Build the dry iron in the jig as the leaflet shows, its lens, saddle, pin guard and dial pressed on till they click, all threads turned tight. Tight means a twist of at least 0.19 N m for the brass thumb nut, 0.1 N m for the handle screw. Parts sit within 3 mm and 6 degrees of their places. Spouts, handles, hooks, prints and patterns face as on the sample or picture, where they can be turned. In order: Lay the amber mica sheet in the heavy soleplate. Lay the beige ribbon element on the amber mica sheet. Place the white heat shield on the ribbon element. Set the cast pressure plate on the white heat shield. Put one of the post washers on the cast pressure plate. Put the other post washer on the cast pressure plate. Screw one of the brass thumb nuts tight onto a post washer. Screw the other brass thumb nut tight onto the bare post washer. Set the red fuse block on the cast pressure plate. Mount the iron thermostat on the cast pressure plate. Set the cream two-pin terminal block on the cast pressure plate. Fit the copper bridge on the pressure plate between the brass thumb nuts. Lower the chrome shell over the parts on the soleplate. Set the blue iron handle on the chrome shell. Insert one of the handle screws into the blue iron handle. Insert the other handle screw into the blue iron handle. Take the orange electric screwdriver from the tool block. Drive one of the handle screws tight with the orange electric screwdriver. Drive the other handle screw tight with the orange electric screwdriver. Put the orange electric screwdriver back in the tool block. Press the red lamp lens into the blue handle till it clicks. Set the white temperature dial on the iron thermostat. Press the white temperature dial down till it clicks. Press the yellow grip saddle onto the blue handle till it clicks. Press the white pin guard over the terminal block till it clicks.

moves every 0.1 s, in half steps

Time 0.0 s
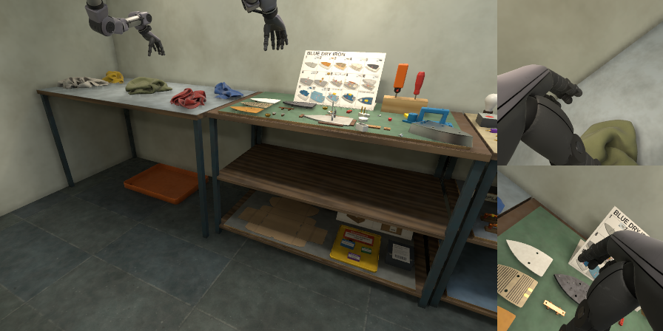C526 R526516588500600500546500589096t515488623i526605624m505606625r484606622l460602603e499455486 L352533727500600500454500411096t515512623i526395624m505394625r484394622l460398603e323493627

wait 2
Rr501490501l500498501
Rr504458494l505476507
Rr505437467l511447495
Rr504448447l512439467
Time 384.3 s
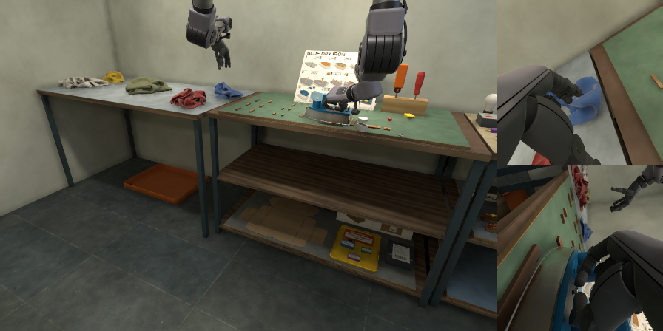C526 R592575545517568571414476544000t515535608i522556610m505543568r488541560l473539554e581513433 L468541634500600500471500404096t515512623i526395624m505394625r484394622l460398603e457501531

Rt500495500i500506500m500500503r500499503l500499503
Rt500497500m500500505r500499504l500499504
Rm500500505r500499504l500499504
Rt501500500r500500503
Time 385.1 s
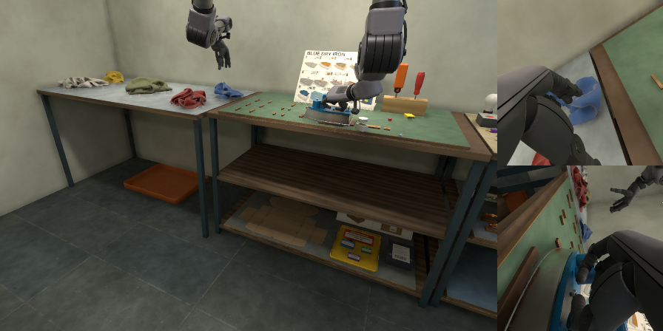C526 R592573544517568571414475544006t516531608i522562610m505543574r489540566l473538559e581512432 L468541634500600500471500404096t515512623i526395624m505394625r484394622l460398603e457501531

R492476479
R491464481
R493456488
R496464493
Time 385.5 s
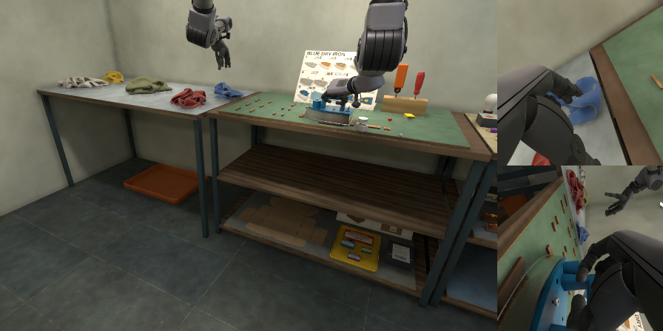C526 R590566541517568571414476544006t516531608i522562610m505543574r489540566l473538559e578511426 L468541634500600500471500404096t515512623i526395624m505394625r484394622l460398603e457501531

R499478498
R498490499
R500496500
R500498500
hold
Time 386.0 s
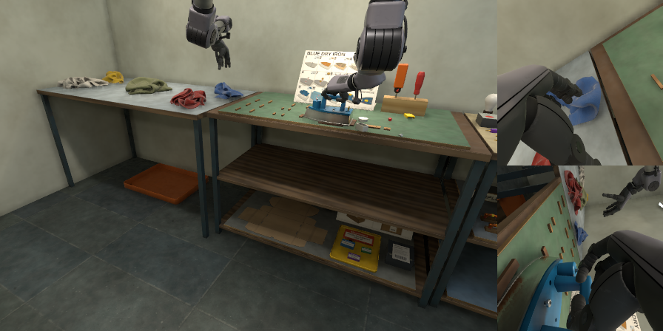C526 R590564540517568571414476544006t516531608i522562610m505543574r489540566l473538559e577510425 L468541634500600500471500404096t515512623i526395624m505394625r484394622l460398603e457501531

hold
R510502493492508506500t500499500i500501500
R521506485482514513500
R531508478470524523500
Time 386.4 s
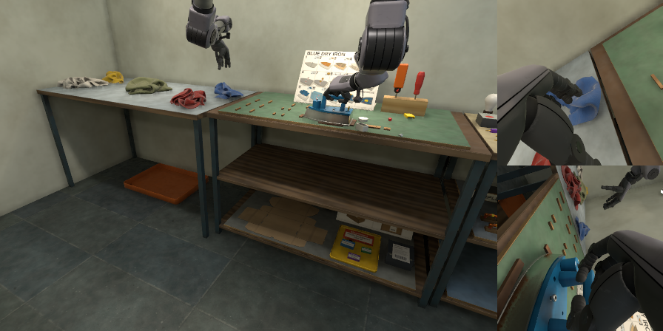C526 R592564539517573566417474550007t516531608i522562610m505543574r489540566l473538559e578510425 L468541634500600500471500404096t515512623i526395624m505394625r484394622l460398603e457501531

R541510474462532529500
R546512472457540533500
R546512472454546535500
R543512473457550533500
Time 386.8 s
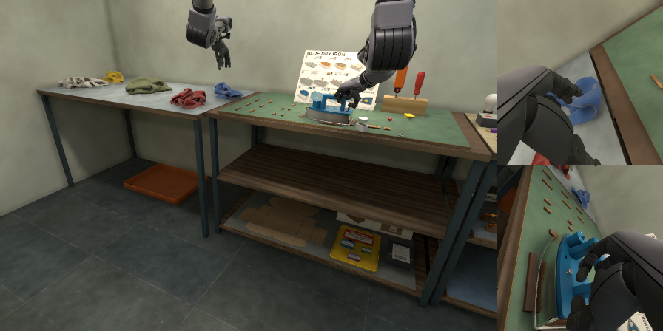C526 R602568531510594533445478580008t516530608i522563610m505543574r489540566l473538559e582510424 L468541634500600500471500404096t515512623i526395624m505394625r484394622l460398603e457501531

R543512475459554532500
R541512474462558531500
R540512476465560527500
R541514474470564525500
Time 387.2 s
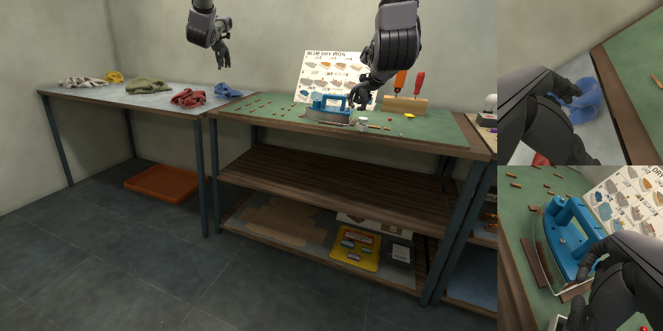C526 R610571524496600506486494599008t516530608i522563610m505543574r489540566l473538559e585510425 L468541634500600500471500404096t515512623i526395624m505394625r484394622l460398603e457501531

R539514474473566521500
R539514472477570520500
R539514472480570519500
R538514469485570516500
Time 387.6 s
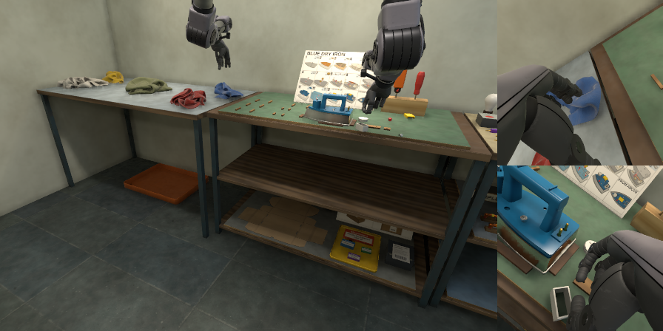C526 R617573519483598496529509595008t516530608i522563610m505543574r489540566l473538559e587510424 L468541634500600500471500404096t515512623i526395624m505394625r484394622l460398603e457501531

R541516468490574514500
R539516466495574511500
R540516464500576508500
R542516462505576506500
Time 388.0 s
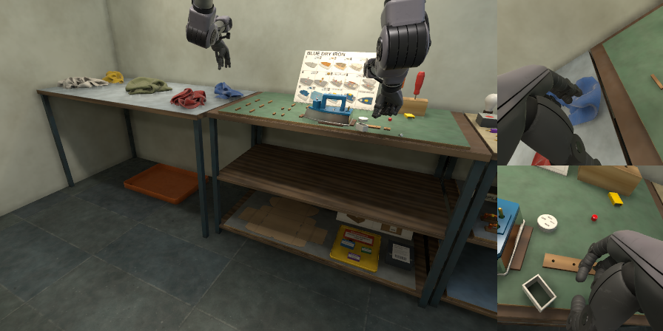C526 R626576511474596506577517562008t516530608i522563610m505543574r489540566l473538559e587508421 L468541634500600500471500404096t515512623i526395624m505394625r484394622l460398603e457501531

R541518460509574505500
R541518458513572504500
R544518457518570501500
R541518458521562500500
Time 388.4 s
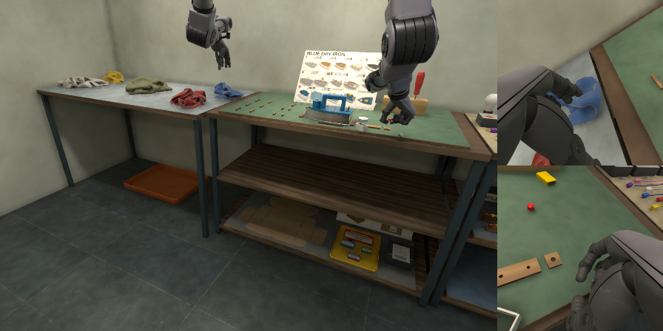C526 R636580503480594529597515518008t516530608i522563610m505543574r489540566l473538559e587506415 L468541634500600500471500404096t515512623i526395624m505394625r484394622l460398603e457501531

R538518461521552500500
R532514468519540499500
R528512475515532498500
R520510481511522499500
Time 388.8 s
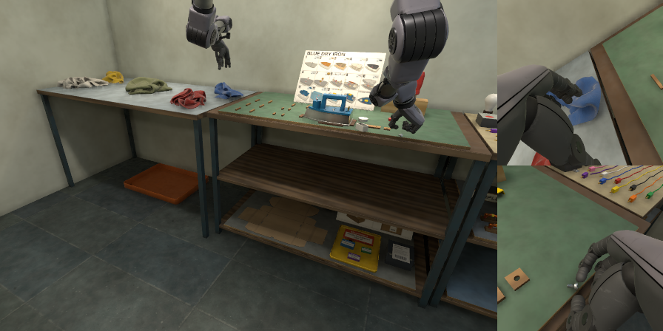C526 R642583497491589544599514493008t516530608i522563610m505543574r489540566l473538559e589503411 L468541634500600500471500404096t515512623i526395624m505394625r484394622l460398603e457501531

R512506489506512500500
R506502493502506501500
R503500497500504500500
hold
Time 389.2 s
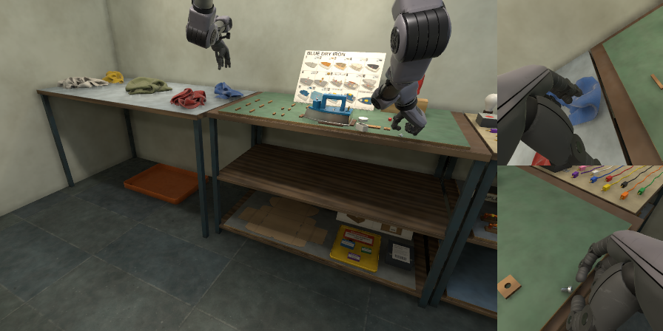C526 R644583496493588546598514489008t516530608i522563610m505543574r489540566l473538559e590503410 L468541634500600500471500404096t515512623i526395624m505394625r484394622l460398603e457501531

hold
R505510510500498500500
R511518518502496501500
R511520520502496501500
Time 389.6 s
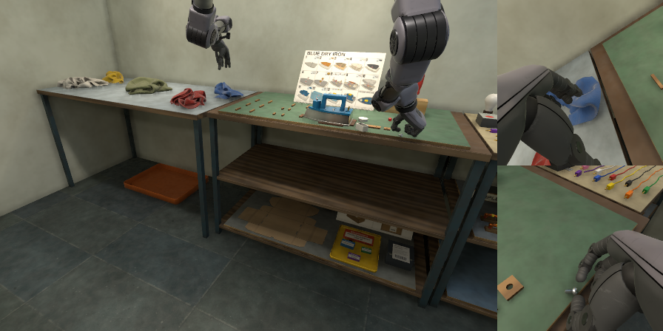C526 R645585499492588547599514491008t516530608i522563610m505543574r489540566l473538559e591504412 L468541634500600500471500404096t515512623i526395624m505394625r484394622l460398603e457501531

R509520513
R505518506
R501514502
R500510500
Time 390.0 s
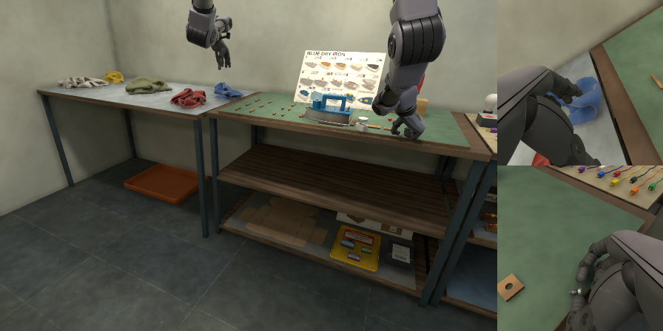C526 R646589500492588547599514491008t516530608i522563610m505543574r489540566l473538559e591506416 L468541634500600500471500404096t515512623i526395624m505394625r484394622l460398603e457501531

R498508499
R500506500
hold
hold
Rt500502500i500498500
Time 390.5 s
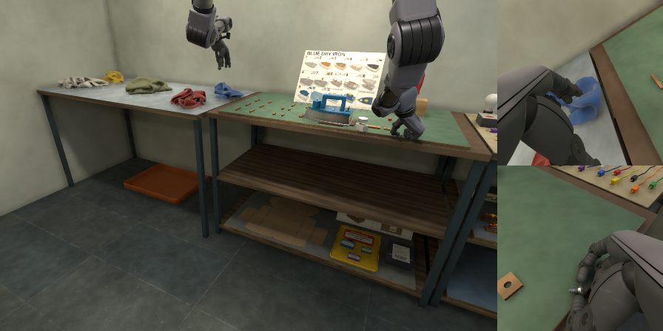C526 R646590500492588547599514491007t516530608i522562610m505543574r489540566l473538559e591506416 L468541634500600500471500404096t515512623i526395624m505394625r484394622l460398603e457501531

Rt500505500i500495500
Rt500505500
Rt500504500i500495500
Rt500503500i500495500
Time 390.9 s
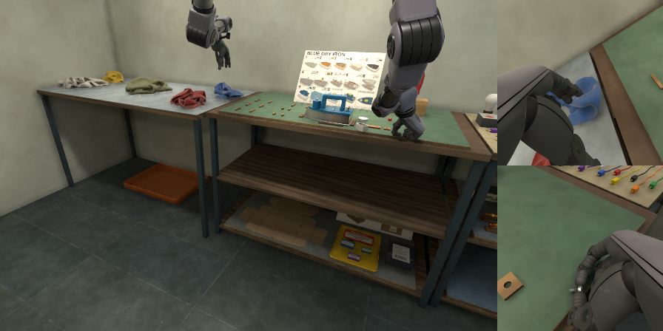C526 R646590500492588547599514491000t516535609i522557610m505543574r489540566l473538559e591506416 L468541634500600500471500404096t515512623i526395624m505394625r484394622l460398603e457501531

Rt500498500i500499500
Rt500500499i500498499m500500499l500500499
Rt501502498i500498498m500500497r500500497l500500497
R500498500t501505498i500496498
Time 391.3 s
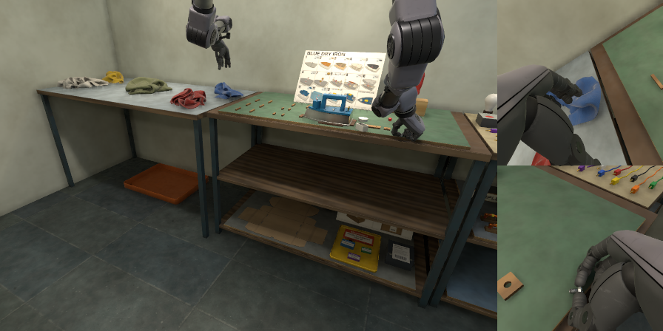C526 R646590500492588547599514491000t516534608i522556609m505543573r489540565l473538558e591506416 L468541634500600500471500404096t515512623i526395624m505394625r484394622l460398603e457501531

R500492500m500500497r500500497
R500486500m500500497r500500497l500500498
R500484500t500503499m500500497l500500498
R500480500i500496498m500500497r500500497l500500498
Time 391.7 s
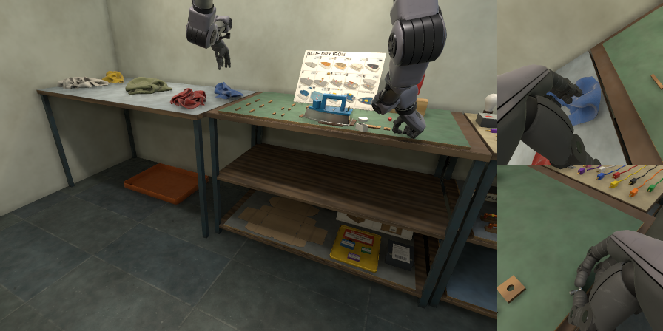C526 R646587500492588547599514491000t516536608i522555610m505543569r489540561l473538555e591505415 L468541634500600500471500404096t515512623i526395624m505394625r484394622l460398603e457501531

R500468500m500500497r500501498l500501498
R500452500
R500430500
R500414500m500501498r500501499l500501499
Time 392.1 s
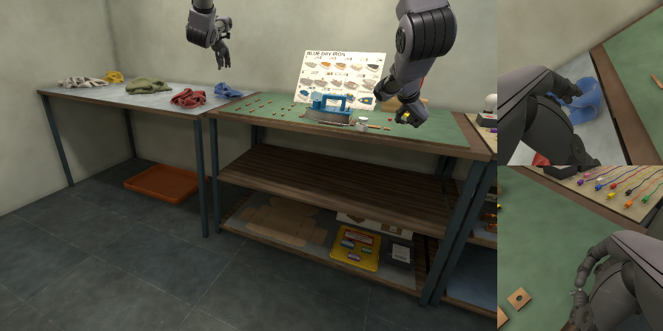C526 R646578500492588547599514491000t515536608i522555610m505543566r488541559l473539553e593503410 L468541634500600500471500404096t515512623i526395624m505394625r484394622l460398603e457501531

R500412500
R502422501r500501499
R499434502500498500500
R500452500
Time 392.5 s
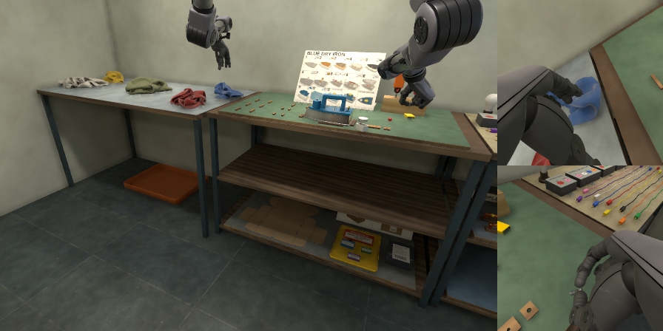C526 R646560500491588546599514492000t515536608i522555610m505544565r488542558l472540553e598497404 L468541634500600500471500404096t515512623i526395624m505394625r484394622l460398603e457501531

R500468500
R500480500
hold
R500496500
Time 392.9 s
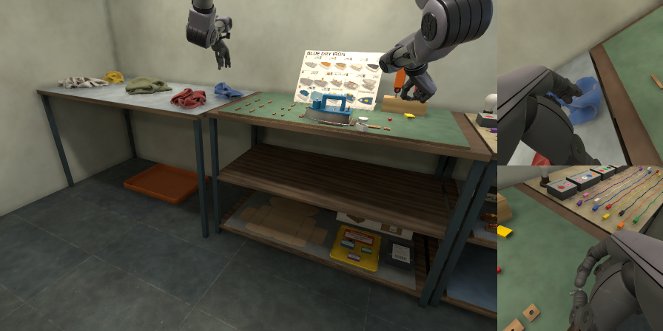C526 R646556500491588546599514492000t515536608i522555610m505544565r488542558l472540553e601495402 L468541634500600500471500404096t515512623i526395624m505394625r484394622l460398603e457501531

hold
hold
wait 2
B502504500
B505511499
